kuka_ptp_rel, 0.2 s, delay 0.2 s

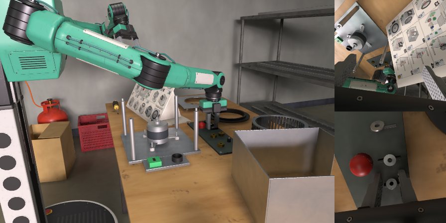R joints 66 19 -80 54 -110 78 -55, 731 -173 21, -1 -1 -100, 100 0 -1, 27. L joints 78 50 -65 136 85 -80 39, 437 108 344, 22 -42 -88, 73 67 -14, 110. Torso joints 710. Base. Camera 251 -1157 439, 26 92 -30, 96 -28 -3

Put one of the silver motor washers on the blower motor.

R: PTP_REL {A1 0.01, A2 -0.08, A3 -0.01, A4 -0.12, A5 0.01, A6 0.03, A7 -0.04}
R: GRIP(21.8)
